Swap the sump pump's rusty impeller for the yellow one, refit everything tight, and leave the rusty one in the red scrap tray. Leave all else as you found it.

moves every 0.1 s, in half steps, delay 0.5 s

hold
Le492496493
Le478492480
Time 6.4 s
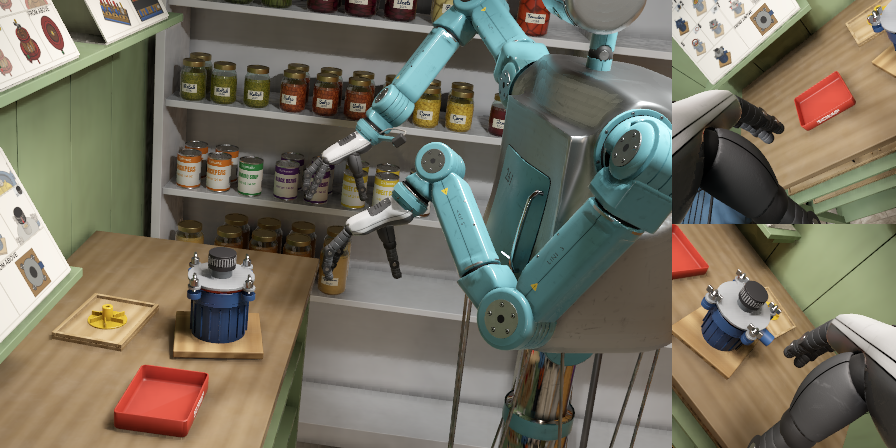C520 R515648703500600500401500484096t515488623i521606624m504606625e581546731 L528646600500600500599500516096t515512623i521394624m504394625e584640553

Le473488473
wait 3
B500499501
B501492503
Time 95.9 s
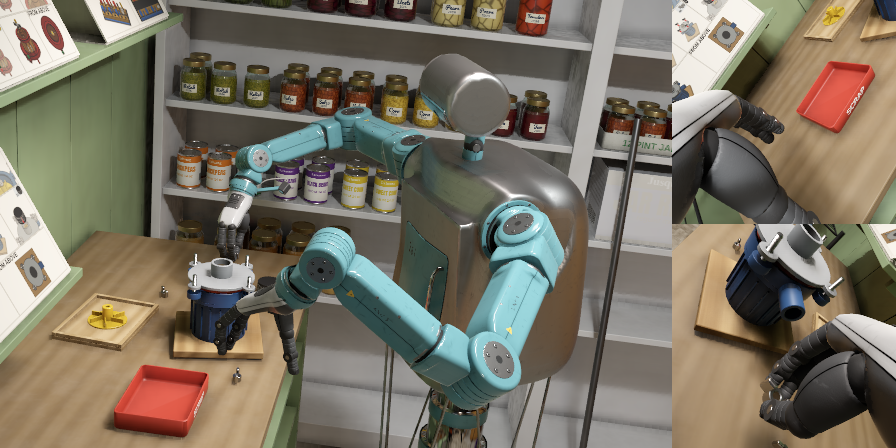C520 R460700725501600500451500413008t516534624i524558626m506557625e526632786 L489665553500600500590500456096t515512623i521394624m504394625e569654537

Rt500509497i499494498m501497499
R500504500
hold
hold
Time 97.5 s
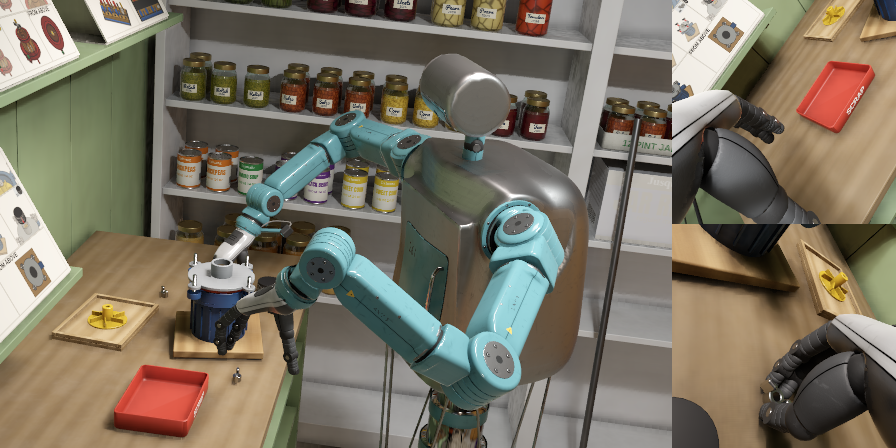C520 R459719728500600500429500429014t515531624i524560625m507560625e524635785 L489665553500600500590500456096t515512623i521394624m504394625e569654537

R501398470500520500500
R501400454500522500500
R501410436500522500500
R503422422500522500500e451502478
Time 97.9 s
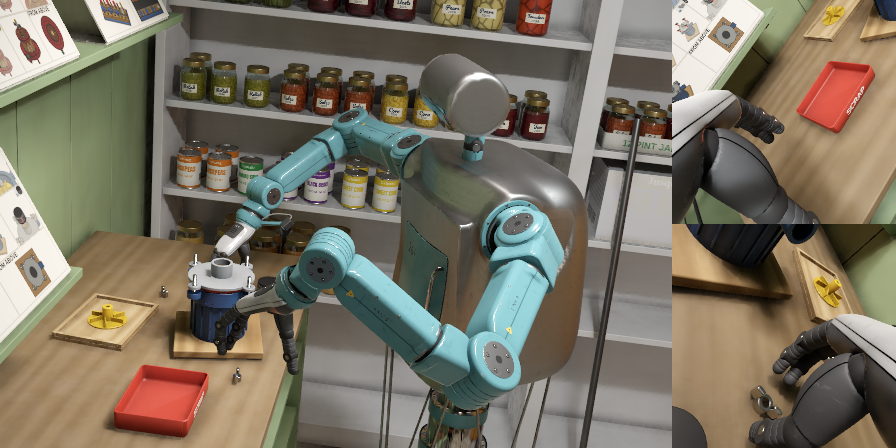C520 R459710727500600500428500430059t515509624i524583625m507582625e527632787 L489665553500600500590500456096t515512623i521394624m504394625e569654537

R504434411499522498500e433500465
R505444403500522500500
R504458397500522500500
R504468393500522500500
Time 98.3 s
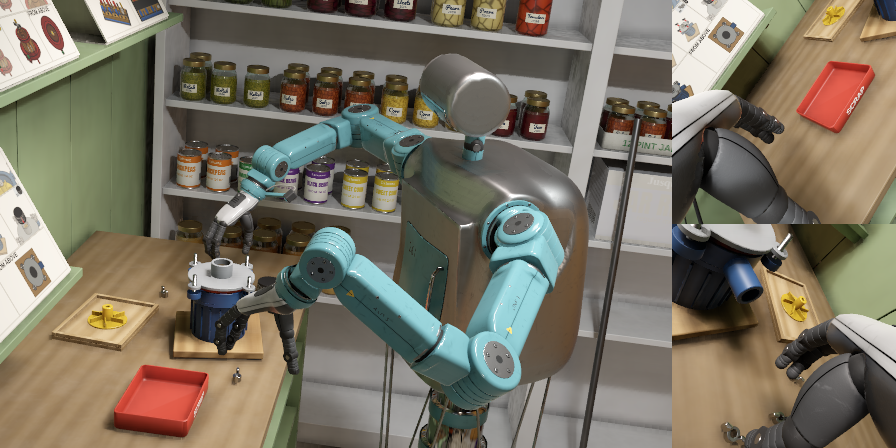C520 R459689720500600500418500442064t515507624i524586625m507586625e526630786 L489665553500600500590500456096t515512623i521394624m504394625e569654537

R505476390500522500500
R506482392500522500500
R504488406500518500500e434494401
R503492427500514500500
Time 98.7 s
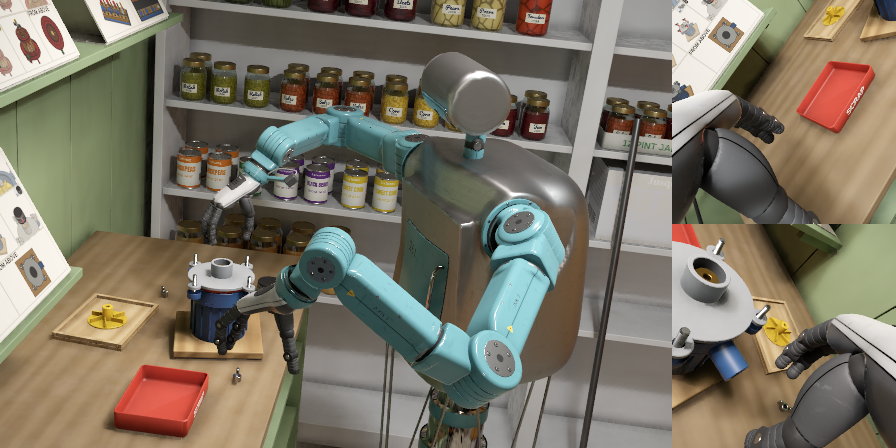C520 R460676701500600500410500456064t515507624i524586625m507586625e510630776 L489665553500600500590500456096t515512623i521394624m504394625e570654538

R502496461500508500500
hold
R500500500498500501500
hold
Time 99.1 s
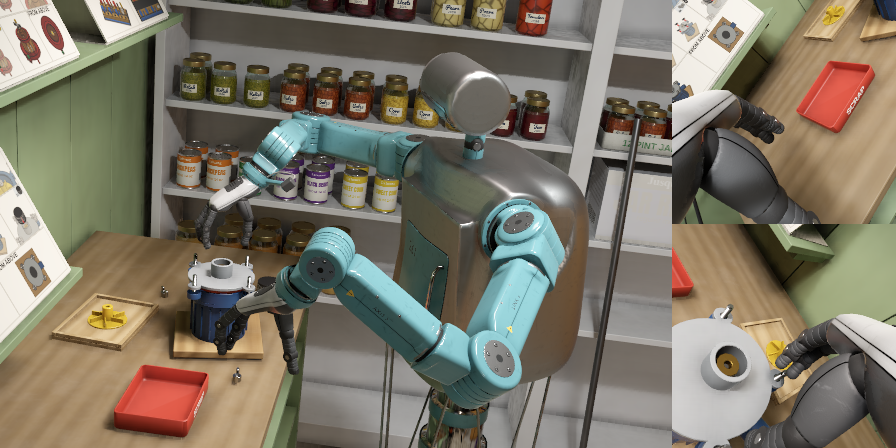C520 R460671678500600500404500471064t515507624i524586625m507586625e492631756 L489665553500600500590500456096t515512623i521394624m504394625e570654538

R500504500t500504500i500497500m500497500
R500522500t500507500i500495500m500495500
R500540500i500495500
R500548500t500505500i500495500m500495500
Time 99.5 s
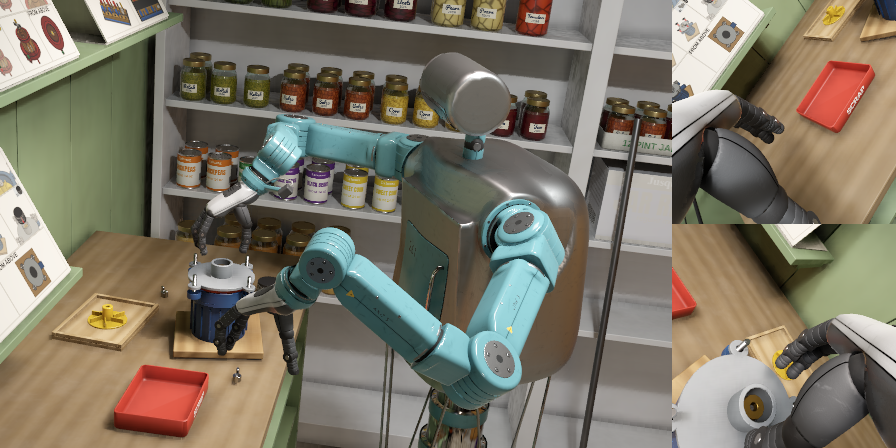C520 R461670671500600500403500476064t515507624i524586625m507586625e489630750 L489665553500600500590500456096t515512623i521394624m504394625e570654538

R500542500t500504500i500495500m500495500
R500524500t500504500i500495500m500495500
Rt500504500i500495500m500495500
R501502502t500504500i500495500m500495500
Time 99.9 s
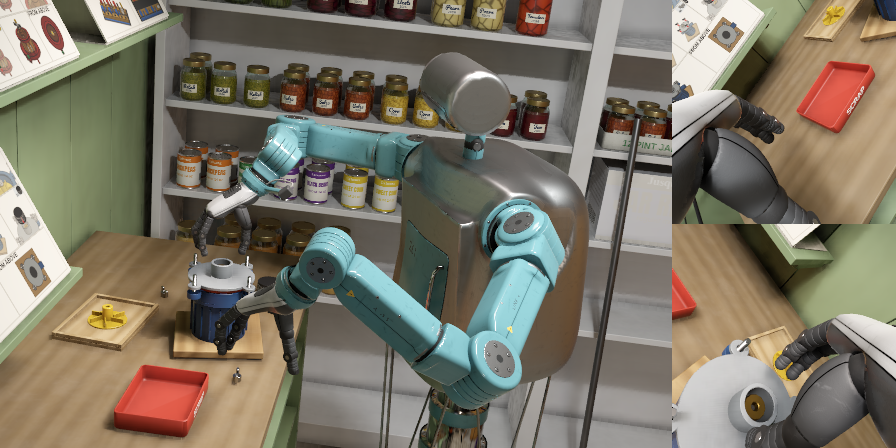C520 R461672671500600500403500476059t515510624i524584625m507583625e489631750 L489665553500600500590500456096t515512623i521394624m504394625e570654538

Rt500504500i500495500m500495500
R500500500t500504500i500495500m500495500
Rt500499500i500499500m500499500
Rt501511498i499494499m499495498
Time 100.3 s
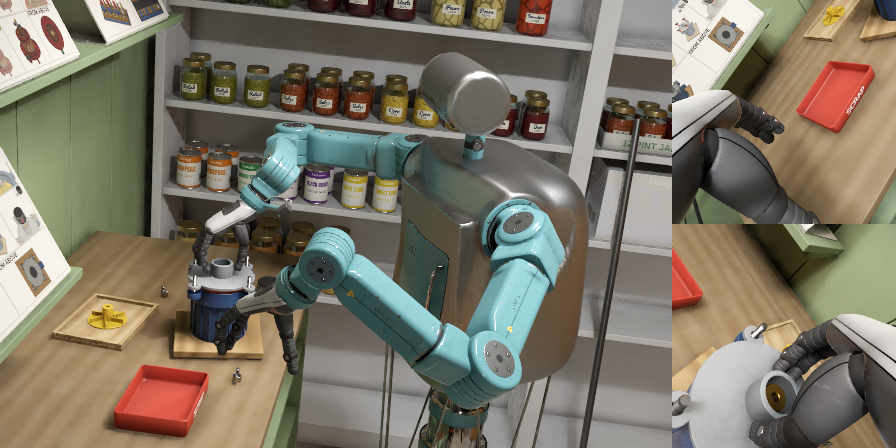C520 R461680671500600500403500476045t515516624i524577625m507577625e490635751 L489665553500600500590500456096t515512623i521394624m504394625e570654538

Rt502524494i499489497m499489496
Rt503532490i498484496m499485494
hold
Rt503531490i498483496m500484495
hold
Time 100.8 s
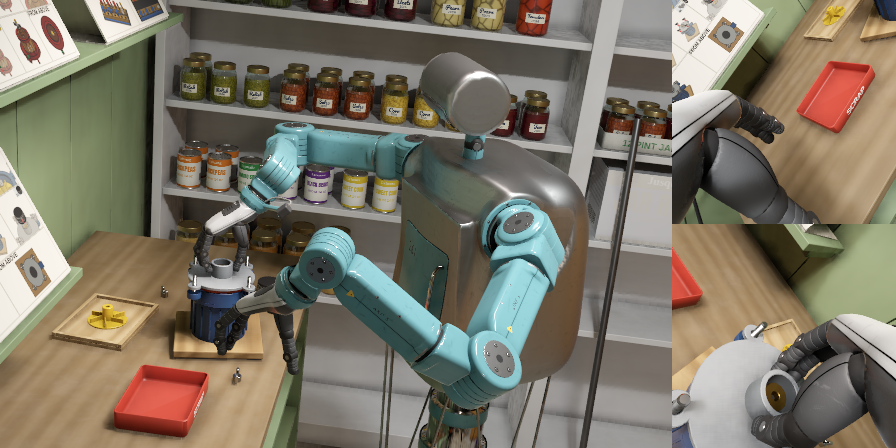C520 R461680671500600500403500476036t515521624i524572625m506572625e490635751 L489665553500600500590500456096t515512623i521394624m504394625e570654538

Rt503531490
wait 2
R500498500
R500494500
R500482500
R500468500
R500458500
R498450501
R488448517e505470515
R476452537
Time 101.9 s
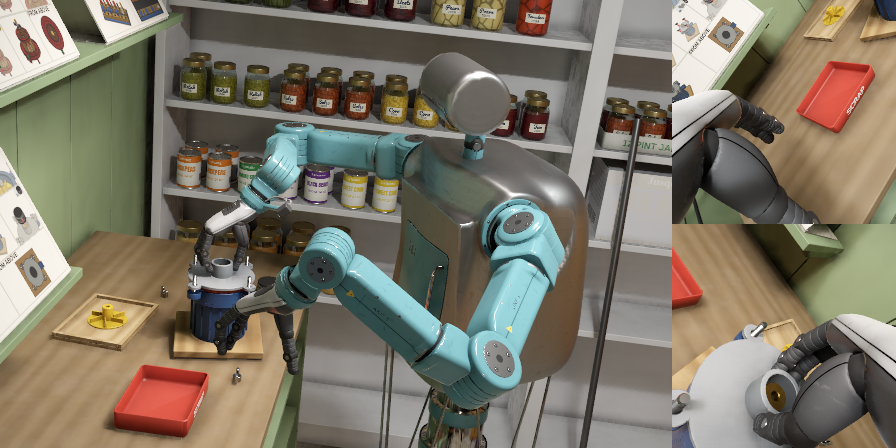C520 R461679671500600500403500476035t515521624i524572625m506571625e490635751 L489665553500600500590500456096t515512623i521394624m504394625e570654538

R461470565
R450488582
R445500591
R445506591
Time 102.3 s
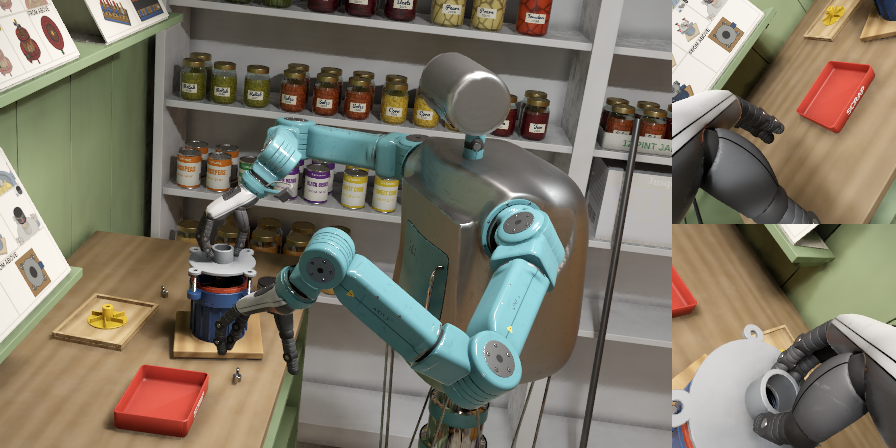C520 R460669672500600500403500475035t515521624i524572625m506571625e490630751 L489665553500600500590500456096t515512623i521394624m504394625e570654537

R445512591
R444512589
R444516589
R444520589e527498527
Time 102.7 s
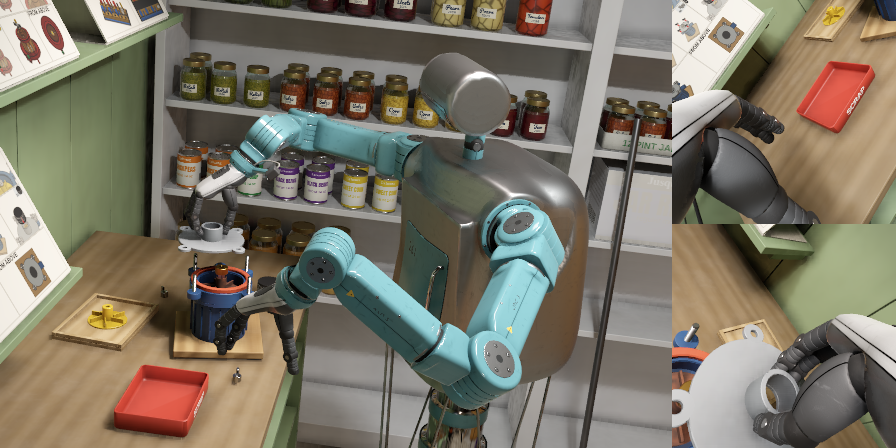C520 R450666688500600500403500475035t515521624i524572625m506571625e497629763 L489665553500600500590500456096t515512623i521394624m504394625e570654537

R446524588e525500523
R448526587e516502514
R449534584e512504510
R450542582
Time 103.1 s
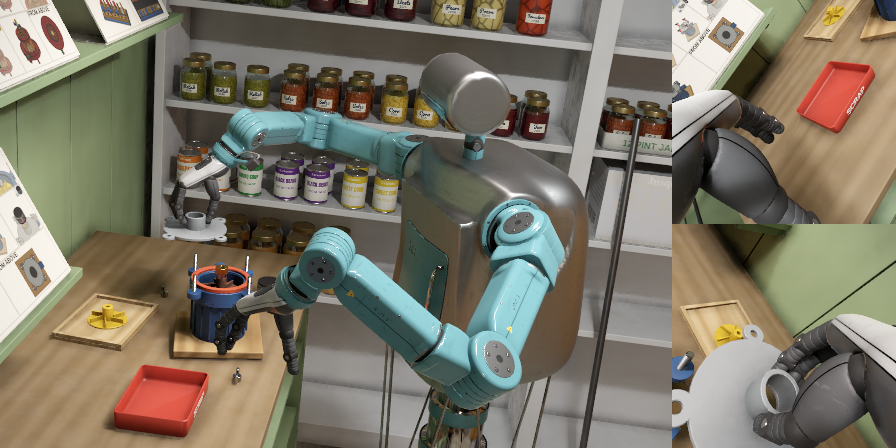C520 R440668705500600500403500475035t515521624i524572625m506571625e504630771 L489665553500600500590500456096t515512623i521394624m504394625e570654537

R450548579
R453556575
R458566568
R466576560
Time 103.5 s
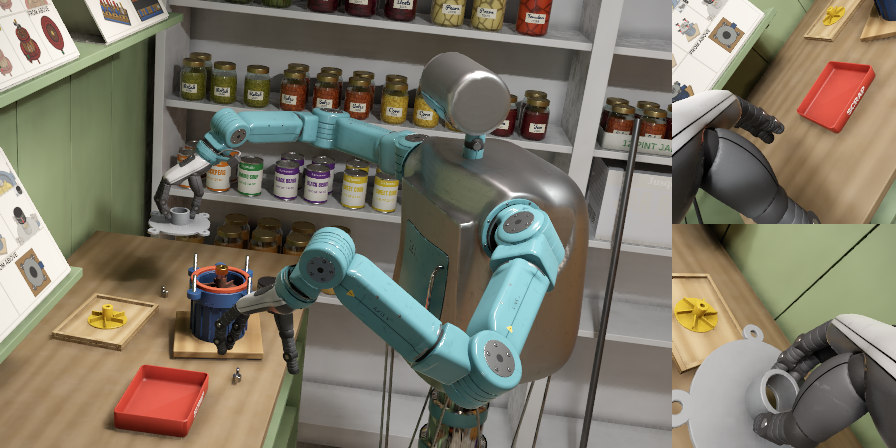C520 R427675726500600500403500475035t515521624i524572625m506571625e509631776 L489665553500600500590500456096t515512623i521394624m504394625e570654538

R472586546
R478592536
R486590521
R494580510
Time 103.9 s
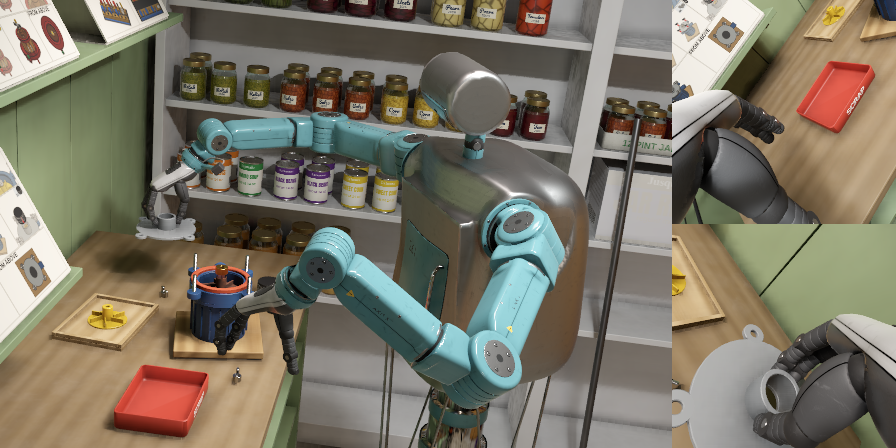C520 R418687742500600500403500475035t515521624i524572625m506571625e508634775 L489665553500600500590500456096t515512623i521394624m504394625e570654538

R497560504
R500538500
R499516498
hold
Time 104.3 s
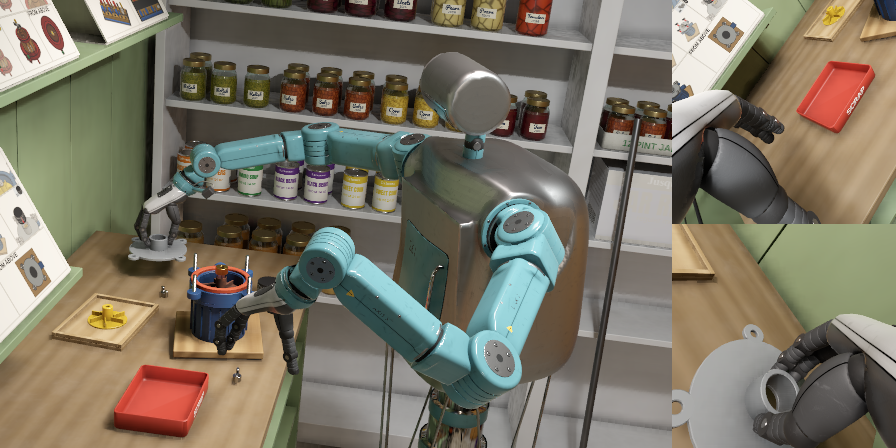C520 R413704750500600500403500476035t515521624i524572625m506571625e505639771 L489665553500600500590500456096t515512623i521394624m504394625e570654538

hold
hold
R502502499t502517496i499491498m500492497
Rt500501500i500499500m500499500
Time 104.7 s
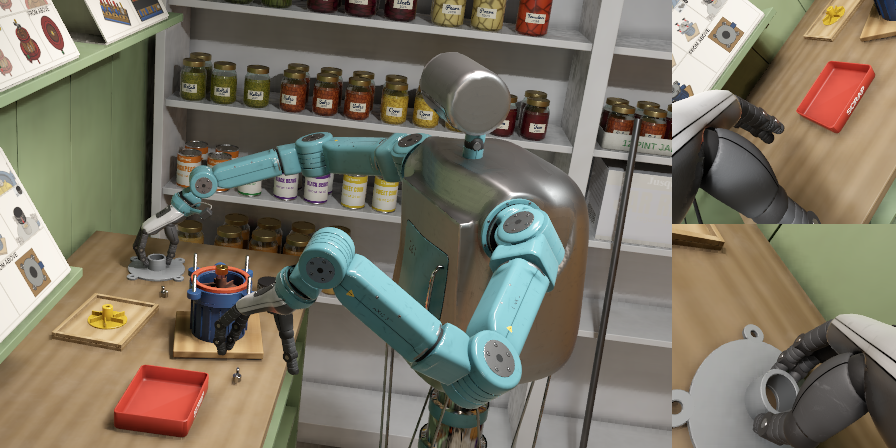C520 R413716751500600500403500476035t515521624i524572625m506571625e503645767 L489665553500600500590500456096t515512623i521394624m504394625e570654538

R500502500500498500500t500499500i500501500m500501500
Rt500499500i500502500m500501500
R500502500500498500500t500499500i500502500m500502500
R500502500500498500500t500498500i500503500m500503500
R500500500500498500500t500492500i500508500m500509500
R500498500500498500500i500506500m500508500
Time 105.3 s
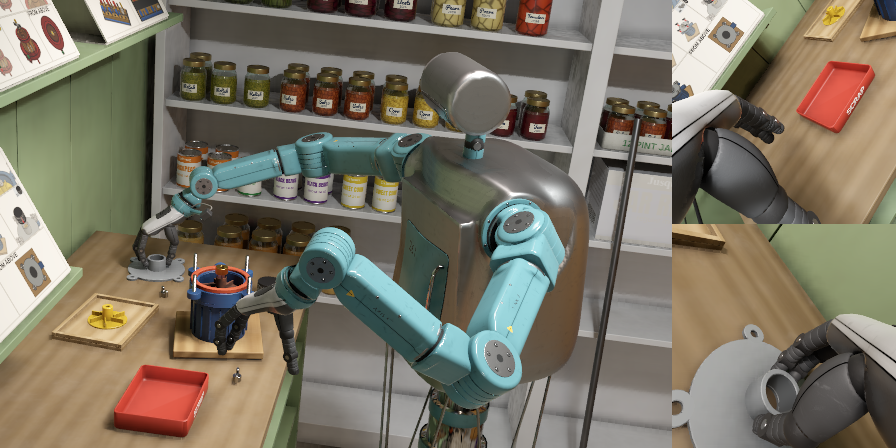C520 R412716751500600500403500475038t515520624i524573626m506572625e503645768 L489665553500600500590500456096t515512623i521394624m504394625e570654538

R500494500t500495500m500505500
R501488502t500499500
R500470500e500478509
R501448497500504500500
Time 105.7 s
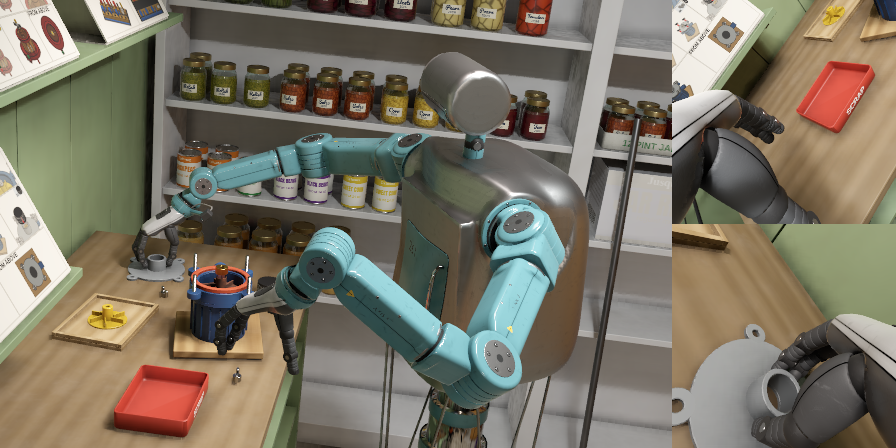C520 R413716751500600500404500474045t515516624i524577626m507576626e503646767 L489665553500600500590500456096t515512623i521394624m504394625e570654538

R505426493500518500500
R512414483499534498500
R522412464499544498500
R532416448499550498500
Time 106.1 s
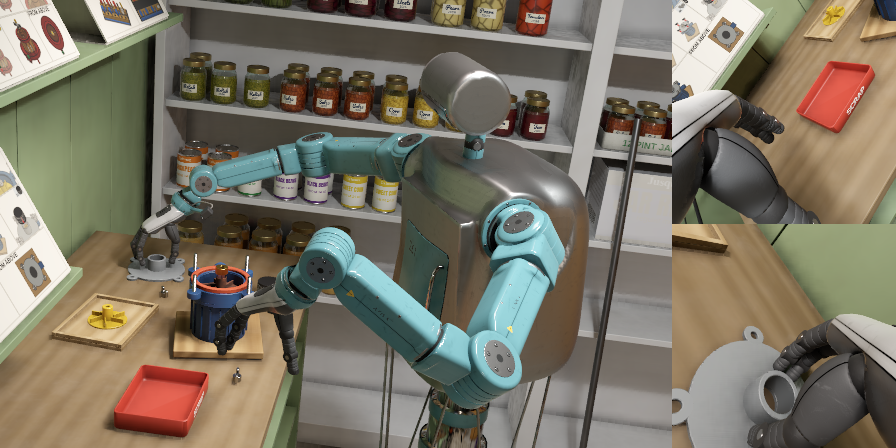C520 R413713751500600500404500473054t515512624i524581626m507581626e503644768 L489665553500600500590500456096t515512623i521394624m504394625e570654538

R539426435500550500500
R544438424500550500500
R548450417500550500500
R552458413501550497500
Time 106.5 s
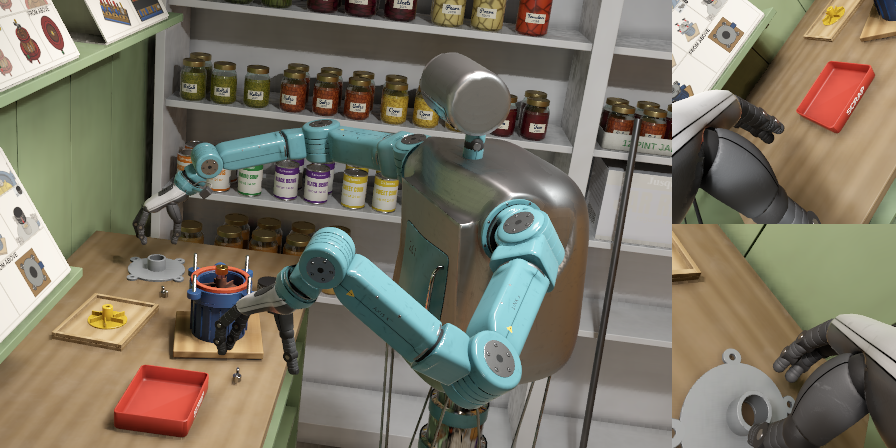C520 R414698748500600500401500490054t515512624i524581626m507581626e506638772 L489665553500600500590500456096t515512623i521394624m504394625e570654538

R554466412501548497500
R555472409499548498500e451492439
R556478407499548498500e447492426
R558482406501550497500e445494414
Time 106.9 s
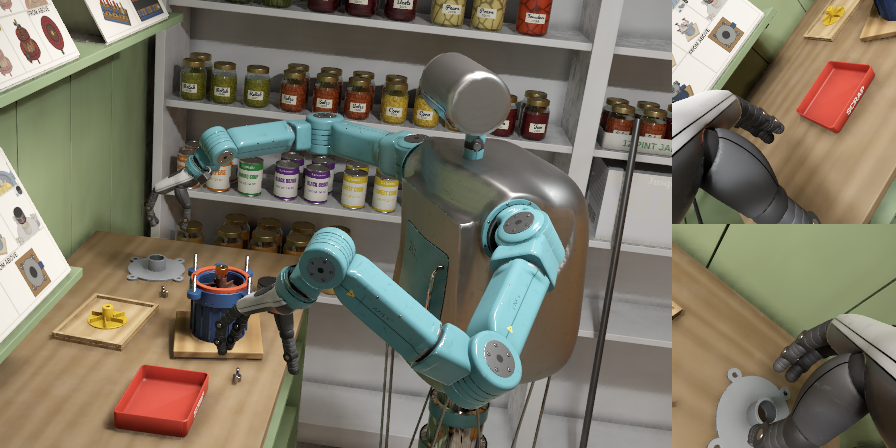C520 R424682732499600500405499530054t515512624i524581626m507581626e505633772 L489665553500600500590500456096t515512623i521394624m504394625e570654538

R559488405500550496500e448486407
R558488403500548496500e455454397
R558490403500548496500e464432395
R558490406501550497500e475426389
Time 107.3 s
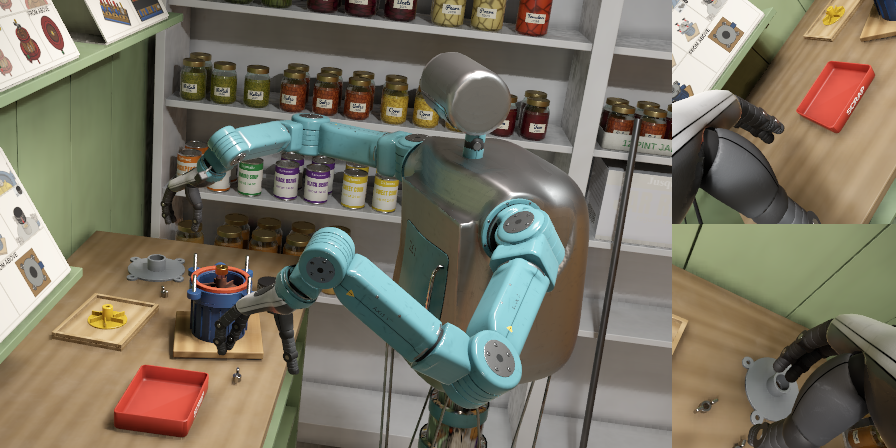C520 R434676716499600499419499558054t515512624i524581626m507581626e498632764 L489665553500600500590500456096t515512623i521394624m504394625e570654538

R558492407501550497500e487432386
R555492409499548498500e496450390
R549494424499540498500e502466407
R538498443499530498500e507474429 Le498500501
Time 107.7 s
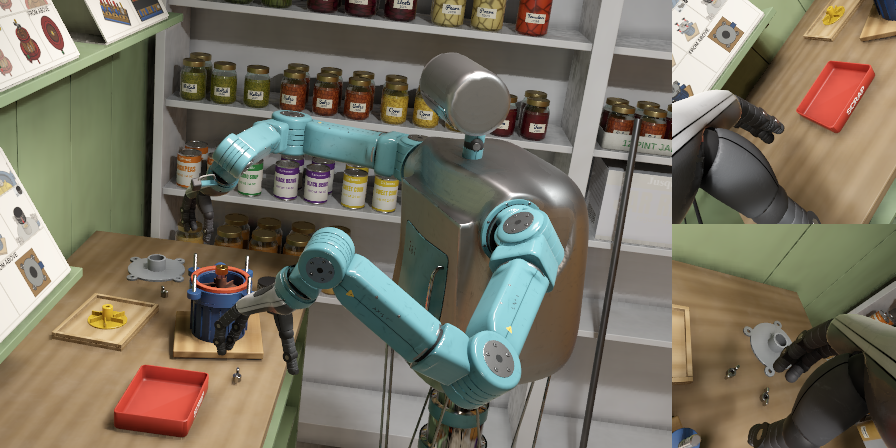C520 R447672693499600499448500585054t515512624i524581626m507581626e485623740 L489665553500600500590500456096t515512623i521394624m504394625e570654538

R519498468499518498500e506484459
Re503492483
hold
R500500500
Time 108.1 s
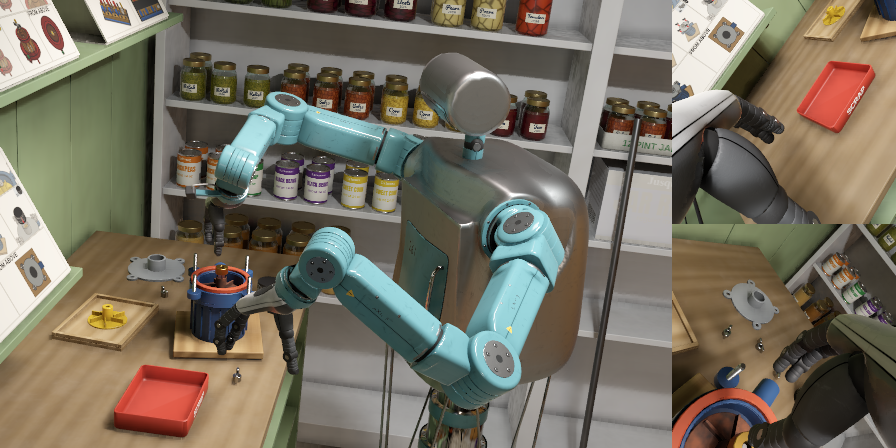C520 R458671675500600500479500598054t515512624i524581626m507581626e483612717 L489665553500600500590500456096t515512623i521394624m504394625e570654538

hold
hold
hold
R500500500
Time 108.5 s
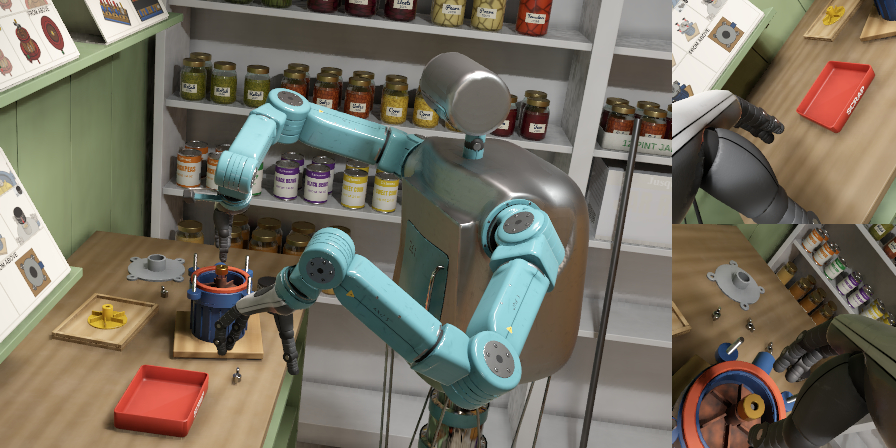C520 R461671671500600500488500599054t515512624i524581626m507581626e484610712 L489665553500600500590500456096t515512623i521394624m504394625e570654538

hold
hold
R499524498t500506500i500495500m500495500e498504496
R500546500e499504489
R500550500i500495500m500495500e500500487
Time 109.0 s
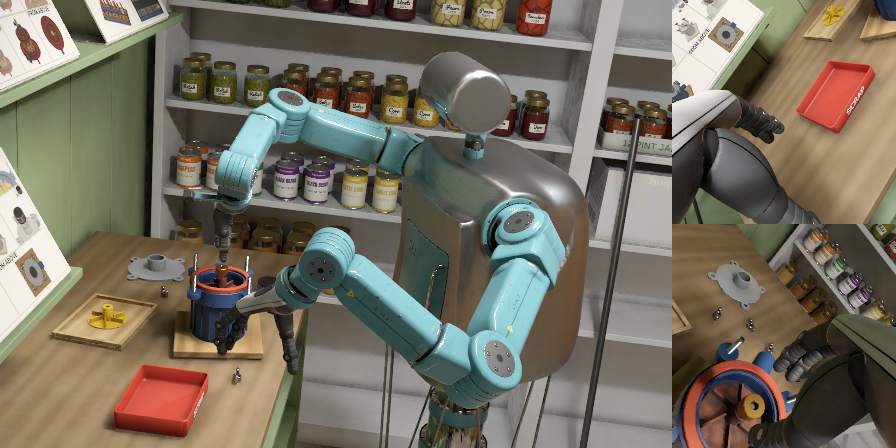C520 R461671670500600500487500599054t515512624i524581626m507581626e484610712 L489665553500600500590500456096t515512623i521394624m504394625e570654538

R500538500t500504500i500494500m500495500e503496487 Le499500498
R500522500t500504500i500494500m500495500e502496490
Rt500504500i500494500m500495500
Rt500504500i500494500m500495500
Rt500504500i500494500m500495500
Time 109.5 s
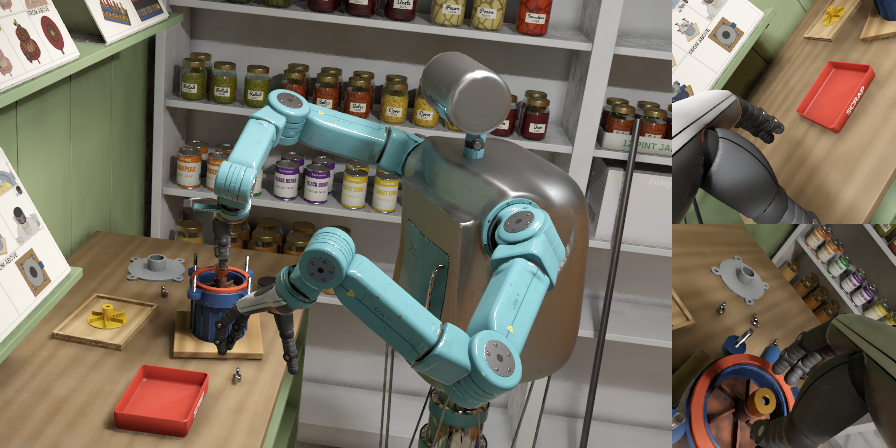C520 R461678670500600500487500599044t515517624i524576626m506577626e484610710 L489665553500600500590500456096t515512623i521394624m504394625e570654538

Rt500504500i500494500m500494500
Rt500504500i500494500m500494500
Rt500505500i500494500m500494500
Rt500505500i500499500m500494500
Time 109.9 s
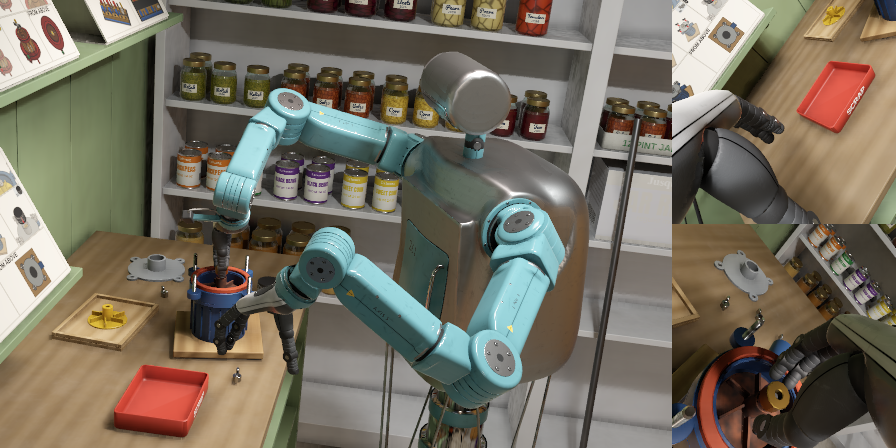C520 R461681670500600500487500599034t515521624i524569626m506571626e485610709 L489665553500600500590500456096t515512623i521394624m504394625e570654538

Rt500505500i499500499m500500499
Rt500501500i499496499m500498499
Rt501509497i499491498m500494497
Rt502518494i498486496m499488495
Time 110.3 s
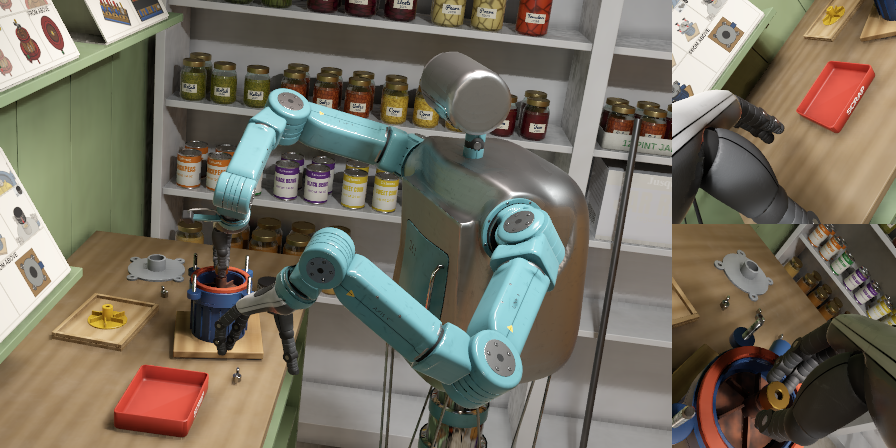C520 R460681670500600500487500599024t515525624i524564626m506565626e484610709 L489665553500600500590500456096t515512623i521394624m504394625e570654538

Rt502525491i497484495m499485494
Rm499487494
R501500497500492500500
R501500497500454500500
R502500499498412501500
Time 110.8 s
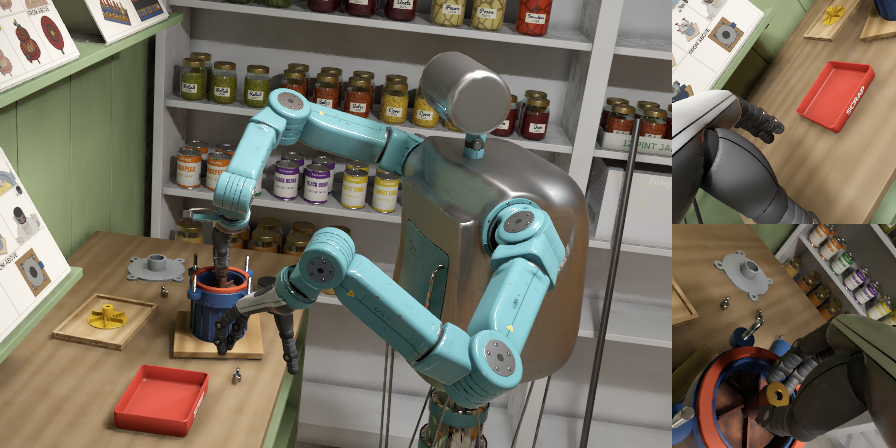C520 R460681671500600500487500599019t515529624i524562626m507563625e484610709 L489665553500600500590500456096t515512623i521394624m504394625e570654538

R502500499498390501500e506470560
R502500499500384500500
R502500499500384500500
R502500499500386500500e513494597
R502500499500386500500
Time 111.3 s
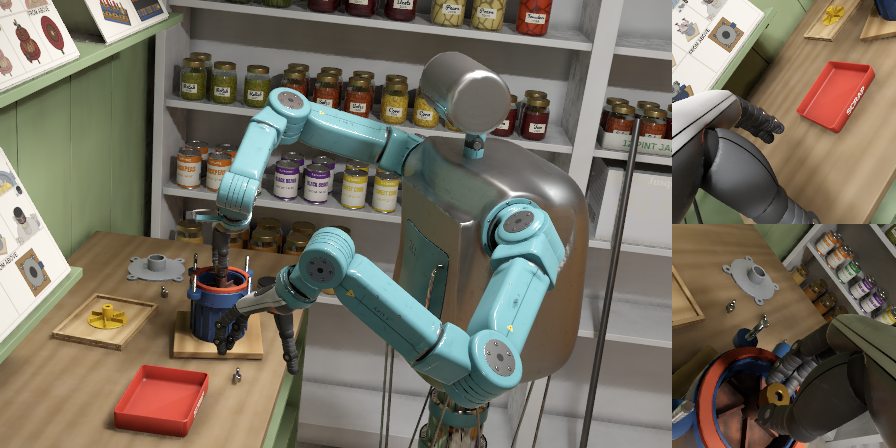C520 R460681671500600500466500594017t515530624i524561626m506562625e485608714 L489665553500600500590500456096t515512623i521394624m504394625e570654538

R502500499500386500500e527504605
R503500501499388498500e529526606
R501500502499392498500
R501500502500406500500
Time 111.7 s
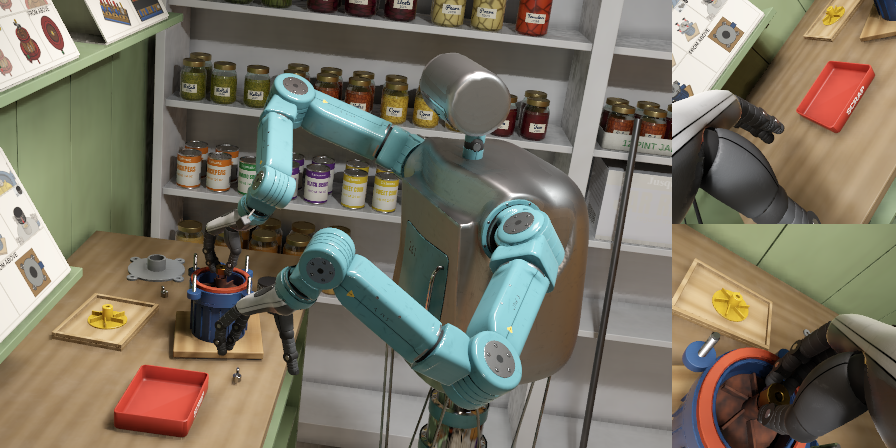C520 R460681670500600500407500538016t515530624i524560626m506562625e487604731 L489665553500600500590500456096t515512623i521394624m504394625e570654537

R501500502500422500500
R498500501499430498500
R498500501499432498500
R498500501498434501500e495544512
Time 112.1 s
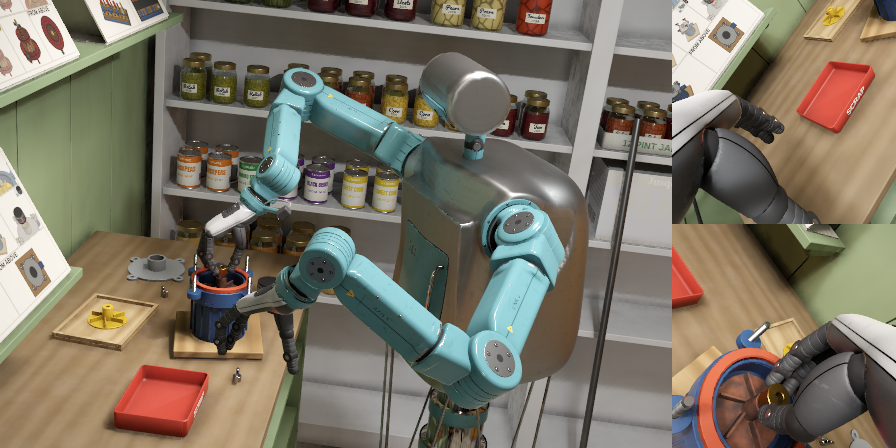C520 R461681670501600500409501457016t515530624i524560626m506562625e493608751 L489665553500600500590500456096t515512623i521394624m504394625e570654537

R498500501498434501500e491564509
R496500502500428500500e487566496
R497500499500414500500e475576472
R497500499500402500500
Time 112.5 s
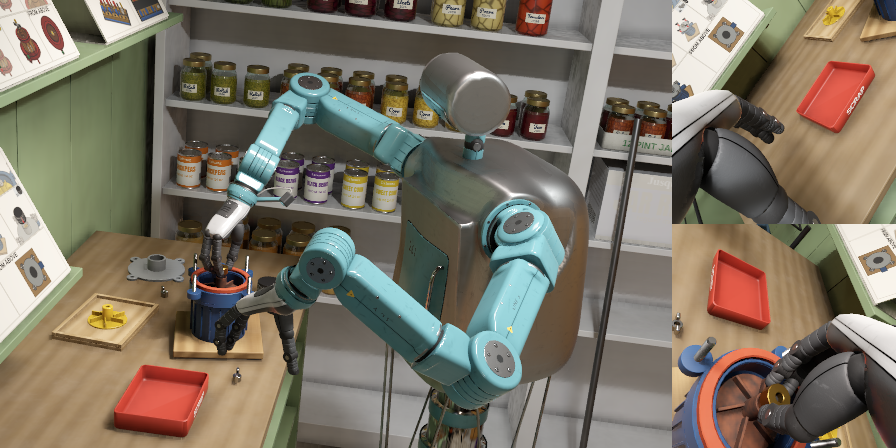C520 R461681670501600501448501415016t515530624i524560626m506562625e495610756 L489665553500600500590500456096t515512623i521394624m504394625e570654537

R497500499500392500500t500525491i498487495m500489496
R497500499500386500500
R497500499500386500500
R498500496500386500500e473496386
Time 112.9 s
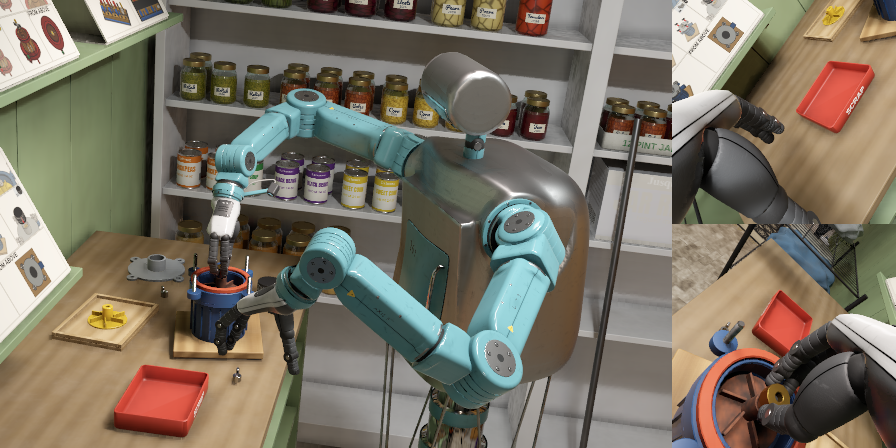C520 R461681670500600501497501400016t516529624i524560626m506561625e492624755 L489665553500600500590500456096t515512623i521394624m504394625e570654537

R498500496501384502500
R498500496501384502500e490488388
R500500496503384501500e498482400
R500500496504386503500e504464415
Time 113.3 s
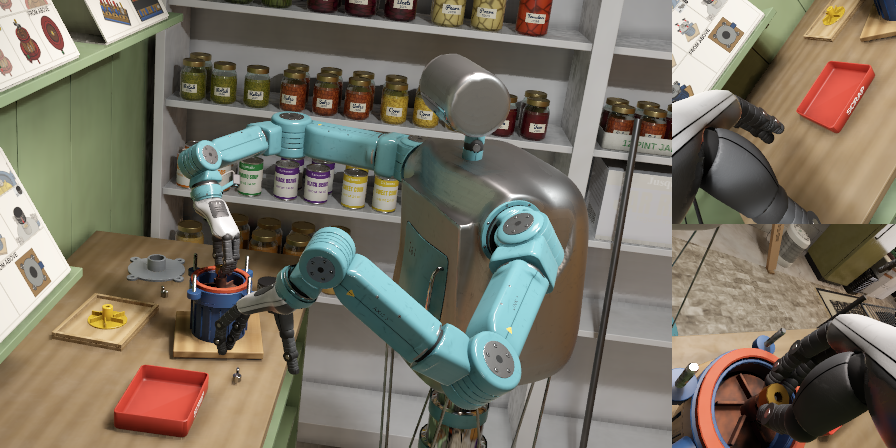C520 R461681671500600500560500420016t516529624i524560626m507562625e486629743 L489665553500600500590500456096t515512623i521394624m504394625e569654537

R500500496504386503500e509462437
R500498496501392502500
R500498496503430501500e505484479
R500500496503472501500
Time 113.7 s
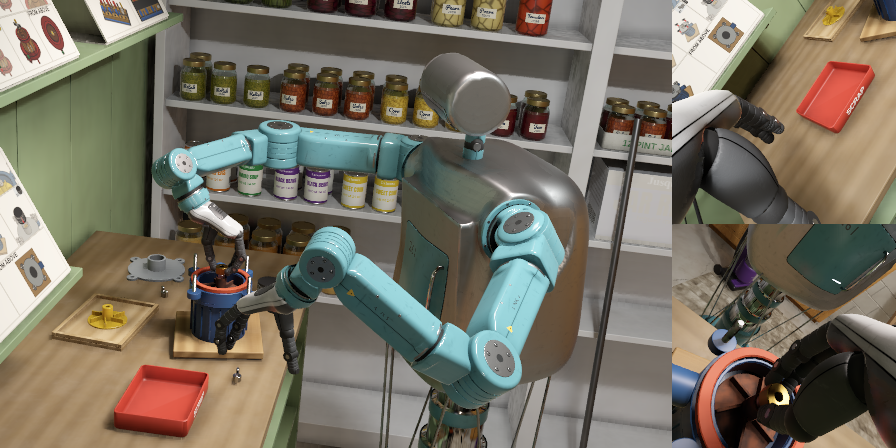C520 R461681671500600498600499491016t516530624i525560626m507562626e482629721 L489665554500600500590500456096t515512623i521394624m504394625e570654537

hold
hold
Rt500519494i498490497m499490496e503492496
R502500495501502502500t500506499i499497499m500497499
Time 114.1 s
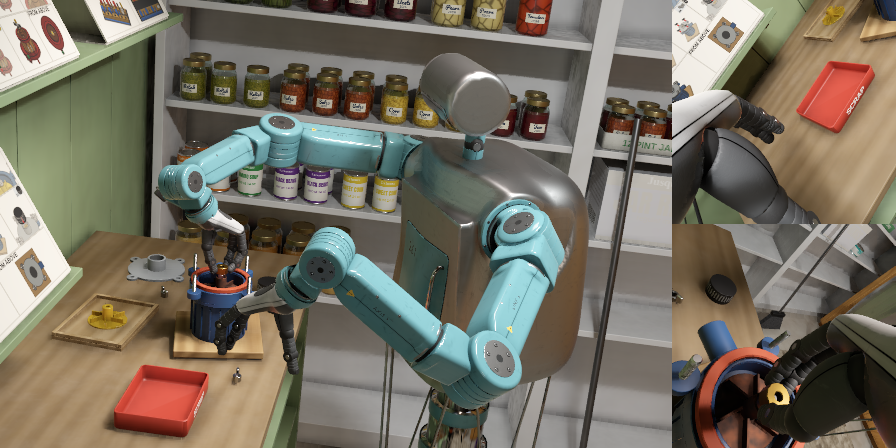C520 R460681671501600499570500571016t516530624i525560626m507562626e483622708 L489665553500600500590500456096t515512623i521394624m504394625e570654537

Rt500499500i500501500m500501500e504486495
R501500497500510500500t500499500i500501500m500501500
R501500497500548500500t500498500i500501500m500501500
R501500497501590502500t500498500i499501500m500502500e495510521
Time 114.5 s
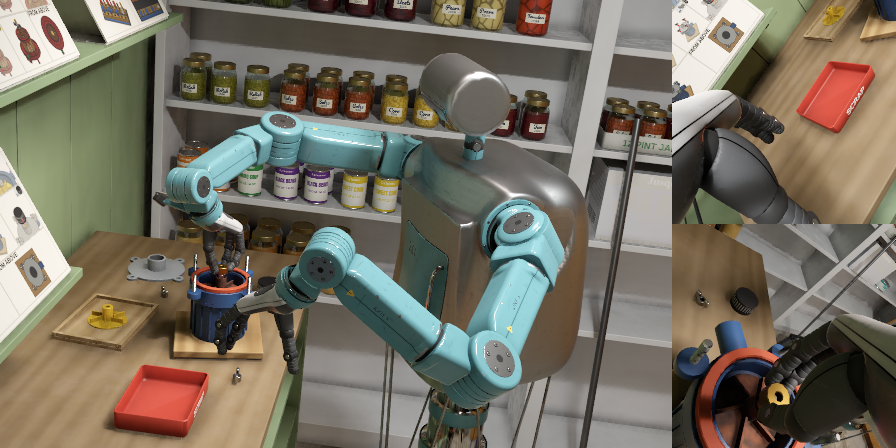C520 R460681671501600500566500575016t515530624i525560626m507562626e483621707 L489665554500600500590500456096t515512623i521394624m504394625e570654537

R500500500501610502500t500495500i499506499m500505499
R498498501500612500500t499497500i499506498
R499500503499612498500t499499500i499505498m499503499
R499500503499614498500i499502500m499500500
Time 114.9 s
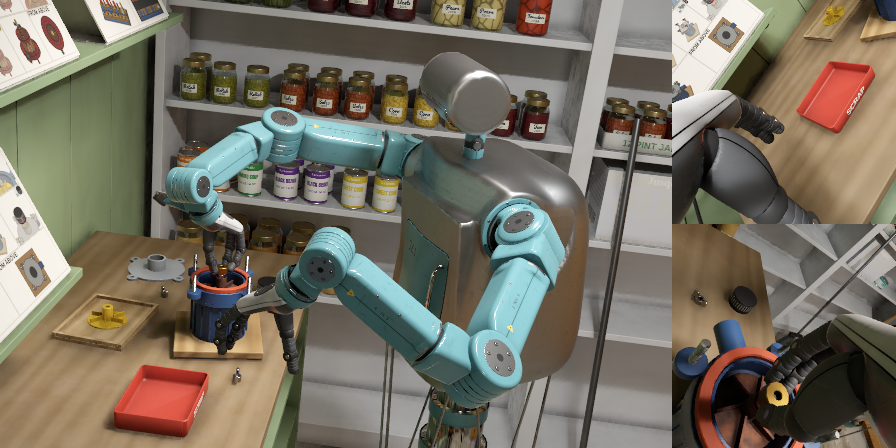C520 R461681670501600499572500570020t516528624i525563626m507564626e483620707 L489665553500600500590500456096t515512623i521394624m504394625e570654537

R501500502500614500500i500500501e513492610
R501500502500614500500i500499501
R501500502499614498500e528482604
R501500502497612499500i500499500
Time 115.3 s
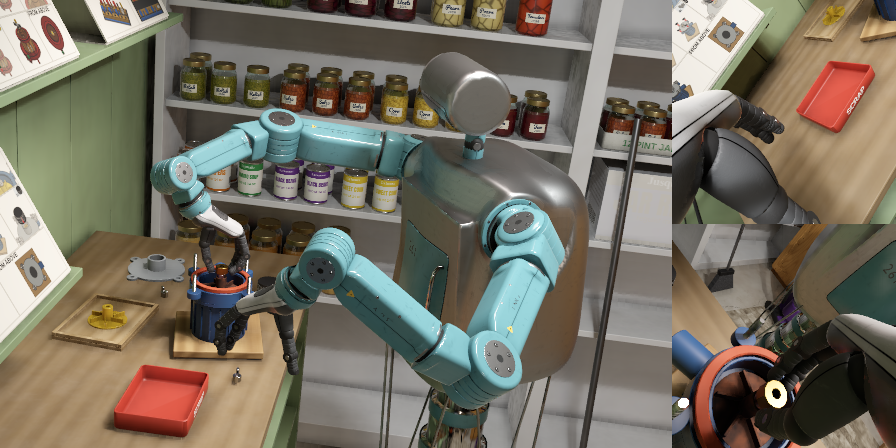C520 R461681670499600500600501509028t516525624i524567625m507568625e482622715 L489665553500600500590500456096t515512623i521394624m504394625e570654537

R501500502498606501500e535468578
R501498502500598500500
R503498501500584500500
R502500499498570501500e522444513
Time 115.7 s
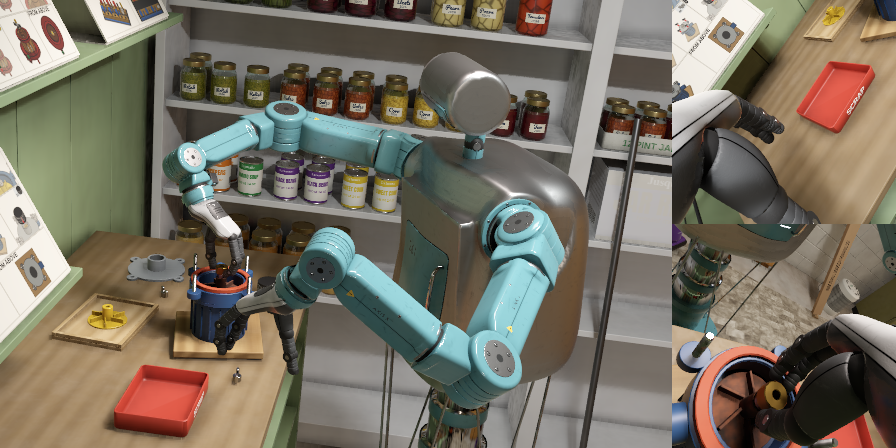C520 R460681670499600501573501432029t515525624i524569626m506568625e485621737 L489665553500600500590500456096t515512623i521394624m504394625e570654537

R500500500498562501500
R503500501500558500500e512454492
R504500500500558500500e505482497
R502500499500560500500e497512504
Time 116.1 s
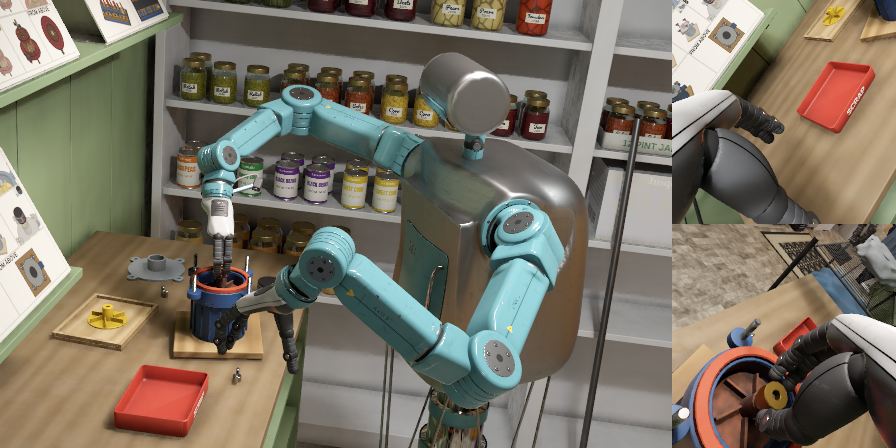C520 R460680671500600501496501400028t515525624i524569626m506568625e493612754 L489665553500600500590500456096t515512623i521394624m504394625e570654537

R497500499500562500500e491530505
R497500499500566500500e485538497
R497500499500584500500
R497498499498602501500
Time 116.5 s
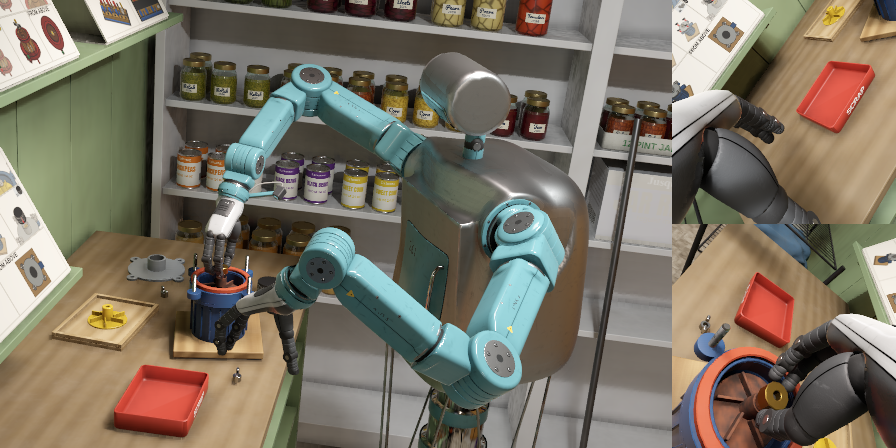C520 R461681671500600500453500412028t515525624i524569626m506568625e496603753 L489665553500600500590500456096t515512623i521394624m504394625e570654537

R499498498499612503500
R500500500500614500500
R500502500502614499500e473496390
R502502499502614499500e483488392
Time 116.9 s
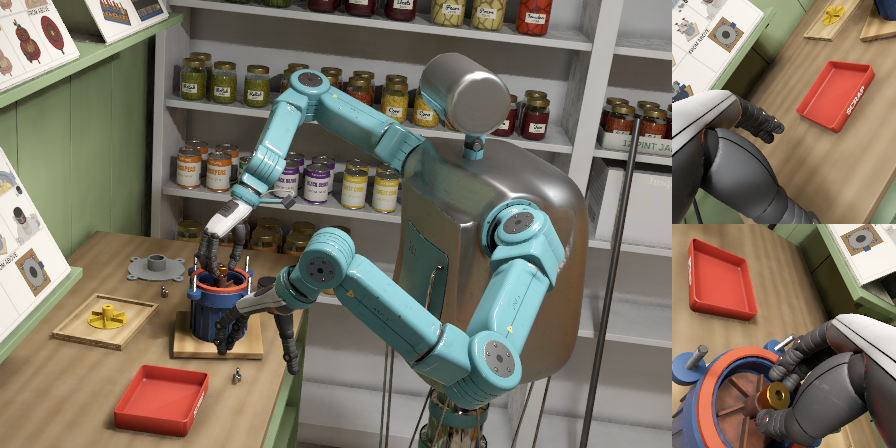C520 R461681671501600501422501437028t515525624i524569626m506568625e494608754 L489665553500600500590500456096t515512623i521394624m504394625e570654537

R502500499502614499500
R502500499502614499500e494508413
R502502499502614499500e500504417
R500502500502606499500e505500430
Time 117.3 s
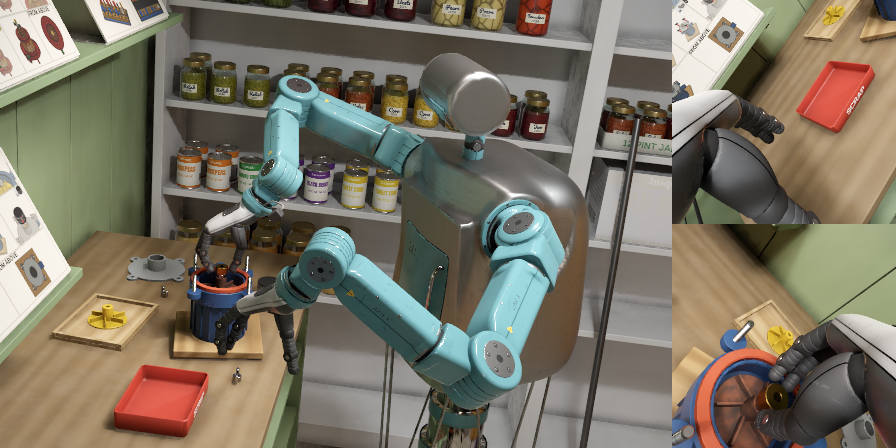C520 R460680671500600499402501520028t515525624i524569626m506568625e486608733 L489665553500600500590500456096t515512623i521394624m504394625e570654537

R502500499500566500500
R500498500500524500500
hold
hold
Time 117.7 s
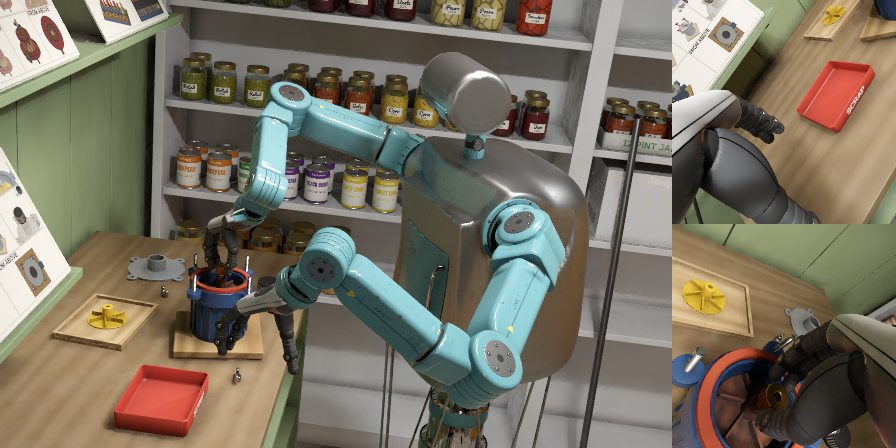C520 R460681671500600499449501586028t515525624i524569626m506568625e484609714 L489665553500600500590500456096t515512623i521394624m504394625e570654538

hold
hold
Rt500505500i500494500m500495500
hold
